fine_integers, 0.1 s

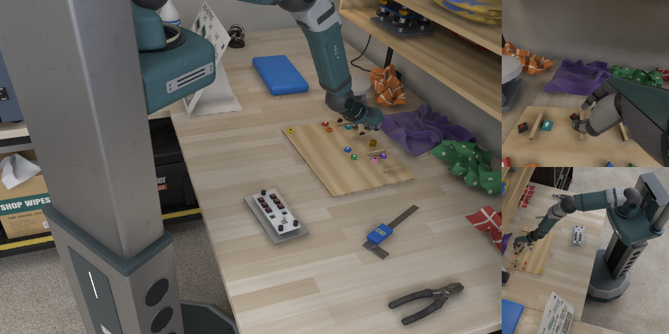R 723 -168 49, 43 33 -84, 60 -80 0, 15, tips 15 25 125, 15 68 126, 7 43 74. Base. Camera -430 -616 761, 64 49 -59, 62 -79 2
72304,-16807,4909,-27043,-9080,-8008,1539,1532,2529,12458,1504,6793,12586,662,4344,7424,0,0,0

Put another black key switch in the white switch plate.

72713,-16727,4598,-27035,-9109,-8015,1494,1548,2525,12455,1494,6815,12585,657,4357,7380,0,-1,-2
